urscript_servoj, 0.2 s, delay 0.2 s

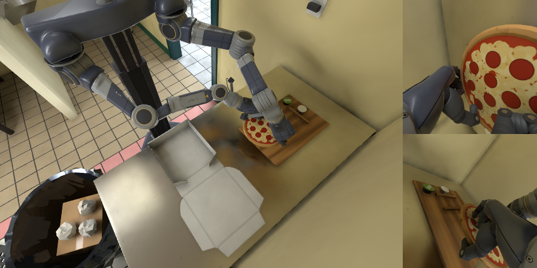R joints -28 65 -66 48 12 -39 51, 543 329 975, 32 28 -90, 67 60 43, 34, tips 17 13 109, 15 80 110, 6 44 74, -10 40 66, -21 39 59. L joints 33 80 -85 57 46 -73 -14, 661 349 979, -6 72 -70, -84 34 43, 33, tips 15 -14 110, 15 -79 110, 6 -44 74, -10 -40 66, -22 -39 59. Torso joints 622. Base. Camera 805 -145 1666, -44 26 -86, 59 80 -6
servoj([-0.4864, 1.1336, -1.1601, 0.8443, 0.2160, -0.6803, 0.8940]) # right
rq_move(165) # right
set_thumb([0.017, 0.013, 0.109]) # right
set_index([0.015, 0.080, 0.110]) # right
set_middle([0.006, 0.044, 0.074]) # right
set_ring([-0.010, 0.040, 0.066]) # right
set_little([-0.021, 0.039, 0.059]) # right
servoj([0.5769, 1.3922, -1.4885, 1.0021, 0.7995, -1.2753, -0.2447]) # left
rq_move(168) # left
set_thumb([0.015, -0.014, 0.110]) # left
set_index([0.015, -0.079, 0.110]) # left
set_middle([0.006, -0.044, 0.074]) # left
set_ring([-0.010, -0.040, 0.066]) # left
set_little([-0.022, -0.039, 0.059]) # left
set_torso([0.622])
set_base([0.000, 0.000, 0.0000])

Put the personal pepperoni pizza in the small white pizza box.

servoj([-0.2806, 1.0276, -1.1827, 1.1797, 0.1808, -0.8266, 0.8607]) # right
rq_move(167) # right
set_thumb([0.016, 0.014, 0.109]) # right
set_index([0.015, 0.081, 0.110]) # right
set_little([-0.021, 0.039, 0.060]) # right
servoj([0.5360, 1.3828, -1.4826, 1.1459, 0.7578, -1.3839, -0.1171]) # left
rq_move(170) # left
set_thumb([0.015, -0.013, 0.110]) # left
set_index([0.014, -0.078, 0.109]) # left
set_middle([0.006, -0.043, 0.074]) # left
set_ring([-0.010, -0.040, 0.067]) # left
set_little([-0.021, -0.039, 0.059]) # left
set_base([0.000, 0.000, -0.0003])
